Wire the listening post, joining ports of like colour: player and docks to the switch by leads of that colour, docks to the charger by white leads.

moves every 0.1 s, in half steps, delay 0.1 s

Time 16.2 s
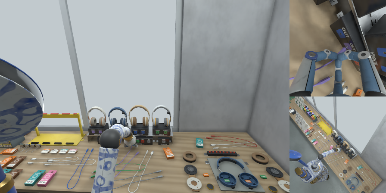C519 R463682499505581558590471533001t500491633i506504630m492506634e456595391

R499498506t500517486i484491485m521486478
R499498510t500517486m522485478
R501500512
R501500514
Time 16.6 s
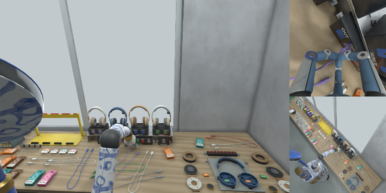C519 R463681500505581558590471533000t500492633i505503629m493507634e455595391

R499500512
R499500514
R500500518
R500500520
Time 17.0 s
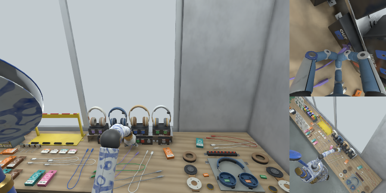C519 R463681501505582558590471533000t500492633i505503629m493506634e456596393

R499502516
R499502516
R501502514
R501500510
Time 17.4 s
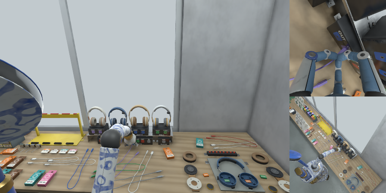C519 R463681502505582558590471533000t500491633i505503629m493506634e456597393

R501500506
R500500500
R500500496
R500500496
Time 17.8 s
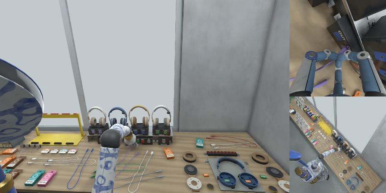C519 R463681502505581558590471533000t500492633i505503629m493506634e456596393

Rt500514489i488493489m518487482
Rt500513490i489494491m516488484
hold
R500498496
R499492486t500507494i494496495m510491489
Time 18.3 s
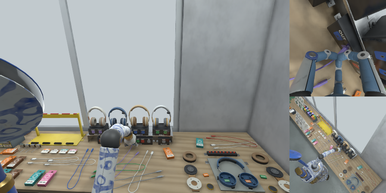C519 R463681501505581558590471533000t500492633i506503630m493507634e456596393

R500484474t500497497i503501499m499497495
R504470455498502500500t500490500i509505502m491502498
R511458443496506500500i509506503m490505501
R528448431492510501500
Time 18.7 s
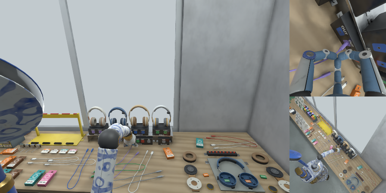C519 R464676493506582557590471531013t500484632i512507631m488507631e455591385

R546444426490514501500t500497500
R570450430488516503500
R589464438488516503500
R602482449488516503500
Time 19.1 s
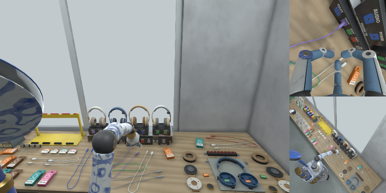C519 R475667480510585551593474525020t500482632i515509633m484509632e454586375

R601502457488514503500
R588522467490510503500
R570534474494506501500
R543540488
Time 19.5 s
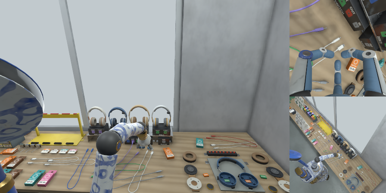C519 R494669472512589545596477519020t500482632i515509633m484509632e459586373

R522538502498502498500
R508526505
R502508502
hold
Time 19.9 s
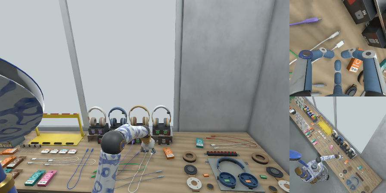C519 R499675471513589543596477518020t500482632i515509633m484509632e462588376

hold
R503520512500502500500
R506542524500504502500e521518530
R509556531500506502500e523524538
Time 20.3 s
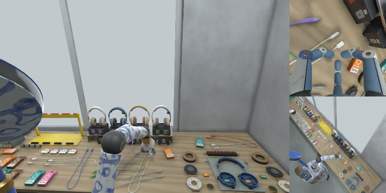C519 R499678473514589543596477517020t500482632i515509633m484509632e462589377

R508554527
R505546518
R503534510
R500520502
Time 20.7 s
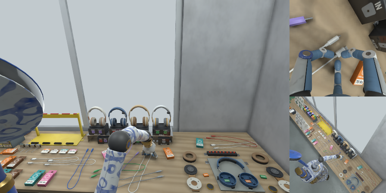C519 R500688478514589543596478515020t500482632i515509633m484509632e466594384

hold
Rt500499502
Rm498499502
Rt500501502i497499500m500498502
Rt500503502i495497500m502497501
Rt500504501m503497501
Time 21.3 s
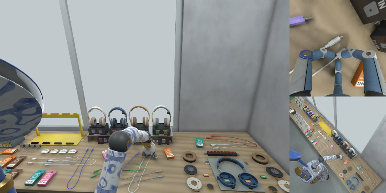C519 R500689478514589543596478515018t500483631i515509633m486510632e467594385

R502508502t500503501i495497500m503497501
Rt500503501m503497501
Rt500500499i497499498m501498499
Rt500502498i494497496m504497497
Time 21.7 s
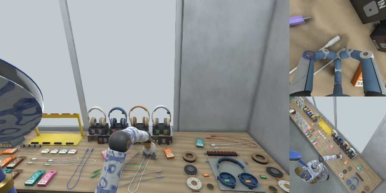C519 R500689478514589543596478515010t500488632i512506633m489507632e467594385

Rt500505496i491495494m507495494
Ri492496495
R500498500i495498498m508494495
R500490500t500505498i496498499
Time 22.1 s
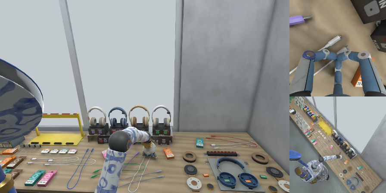C519 R500689478514589543596478515002t500489630i505503628m491506630e467594385

R500482502t500504498i498499500m505496497
R500476500t500504498m504497497
R500474500t500504498m504496497
R500470500
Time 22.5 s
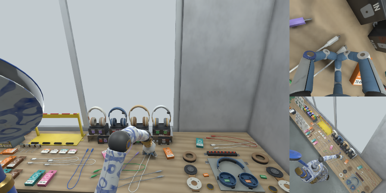C519 R500686478514589543596478515001t500490631i505503629m492506631e466593384

R500468500i497499499
R500468500
R500478500
hold
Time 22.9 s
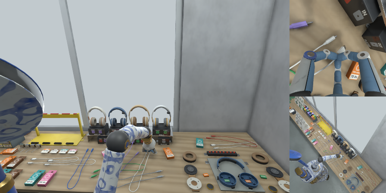C519 R500680478514589543596478515001t500490631i505503630m492505631e465592382

Ri498499499m505497497
R500500500t500503499m504497498
R500496500i498499500
R492480499
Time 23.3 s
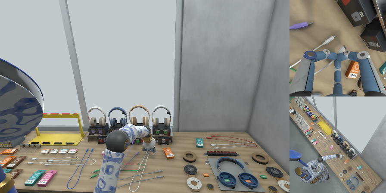C519 R500679478514589543596478515001t500490632i505503630m492505632e465592382

R478464496502500498500
R448460498506496496500
R420464505507492493500
R398474509509490491500
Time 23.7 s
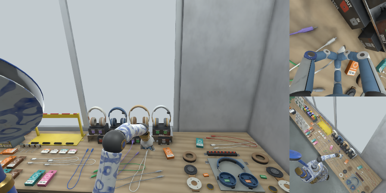C519 R493672478515588546596475516001t500490632i505503631m492505632e459588377

R384484510511488489500
R378492510513486489500
R374498511515484489500
R376504510517484489500
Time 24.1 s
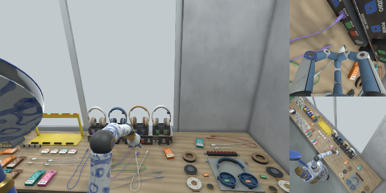C519 R472669480517583553592468521001t500490632i505503631m492505632e451586374

R379510512517484489500
R379518514517484489500e454504506
R383524518517486489500
R392532527515488491500
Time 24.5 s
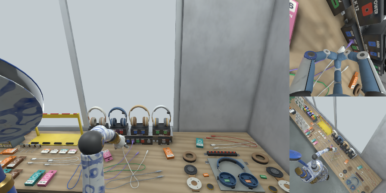C519 R447671483517575564586457526001t500490632i505503631m492505632e441585372

R405536536511490493500
R434536546510492495500t500504498i497498499m505497497
R458528552506494498500i496498498m506497496
R480518548t500505497i496498497
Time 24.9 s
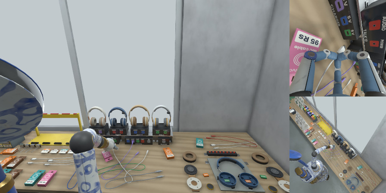C519 R428678490516568571582450529001t500490632i505503631m492505632e428590380

R495510539m507496495
R500502522t500504497i496498498m506497496
R501500508502500500500t500503498i497498499m505497497
hold
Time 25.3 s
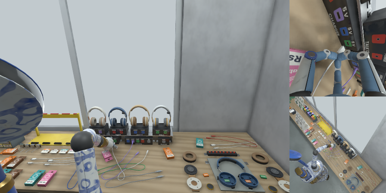C519 R425681498516568572581450529001t500491632i505503631m492505632e426594387

hold
R499496510510502503500e482504500
R497494516516504505500e462512499
R499500514512502503500e464512499
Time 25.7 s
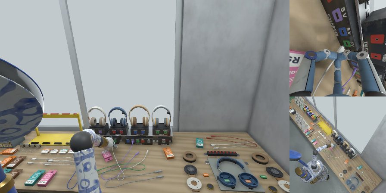C519 R426681499516565574582449527000t500490633i505503631m492505633e424594387

R503502510e482508503
R507504507e495506506
R507504507
R503500508
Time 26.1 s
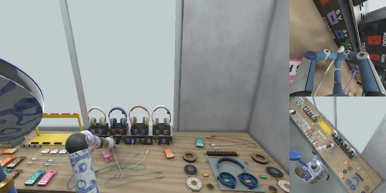C519 R426682501516562577583449524000t500490633i505503631m492505633e420596387

R501498508
Rt500505497i496498497m506497496
Rm507496495
Rt500506497i495498497
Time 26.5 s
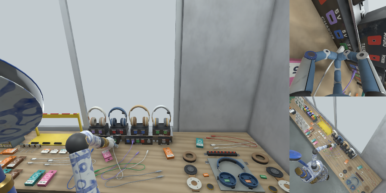C519 R426682502516562577583449524001t500490633i505503631m492505633e420597388

hold
R500498504t500507495i493496495m509495493
Rt500512491i487493489m515491487
R501496508t500517487i482490482m521488480
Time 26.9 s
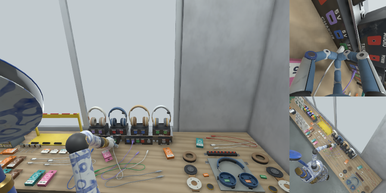C519 R426681502516562577583449524000t500490633i505503631m492505633e420597388

R499498510
R501500514
R501500516i482489482
R501500516
